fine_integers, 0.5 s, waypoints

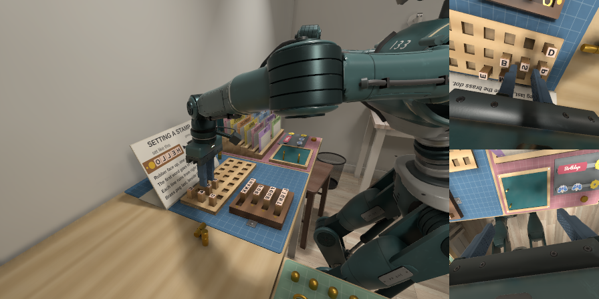R 331 -118 231, 0 0 -100, 0 -100 0, 110. L 533 248 61, -1 -1 -100, 10 100 -1, 26. Base. Camera 281 717 387, 35 -84 -40, -92 -38 -1
33126,-11832,23148,31415,-3,9,11000,53310,24780,6125,-1544,-31322,108,2590,0,0,0

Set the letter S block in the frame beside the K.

33119,-11826,23148,31415,-6,7,11000,53324,24809,4078,-1517,-31416,47,2290,-9,-3,0
